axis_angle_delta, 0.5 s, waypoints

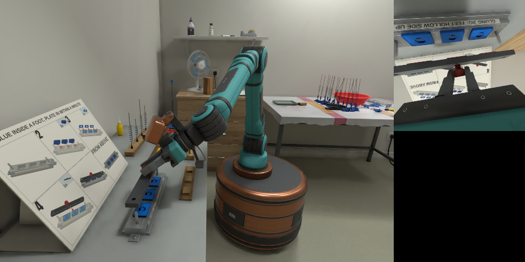R 587 778 114, 81 18 -56, -21 98 1, 25. Base. Camera 444 1354 434, 0 -94 -33, -100 0 1

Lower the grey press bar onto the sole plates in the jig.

position: -0.2 0.1 -0.9; rotation: 0.33 -0.93 0.15 0.2; gripper: 0.0
base: 0.0 0.0 0.0
